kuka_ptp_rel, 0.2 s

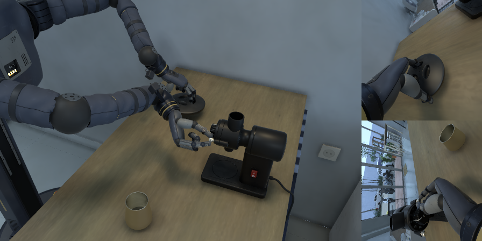R joints 78 -1 -104 62 21 -100 -128, 708 -71 167, 98 -19 0, -16 -80 -58, 1, tips 15 34 125, 16 58 126, 6 43 74, -10 40 66, -21 39 59. L joints 94 55 -123 108 -147 49 -91, 570 278 48, 8 1 -100, -99 -9 -8, 88, tips 15 8 124, 24 -95 125, 6 -97 126, -10 -42 56, -22 -42 51. Torso joints 731. Base. Camera 730 -697 717, -12 78 -61, 99 16 1

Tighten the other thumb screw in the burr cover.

R: PTP_REL {A1 -1.34, A2 5.70, A3 7.77, A4 7.56, A5 0.56, A6 5.61, A7 10.75}
R: GRIP(0.0)
R: SET_thumb({thumb_x 1.3, thumb_y 9.1, thumb_z -2.5})
R: SET_index({index_x 1.2, index_y -4.7, index_z -2.4})
R: SET_middle({middle_x 0.1, middle_y -0.1, middle_z -1.5})
R: SET_ring({ring_x 0.1, ring_y -0.2, ring_z -2.0})
R: SET_little({little_x -0.3, little_y 0.1, little_z -2.0})
L: GRIP(73.5)
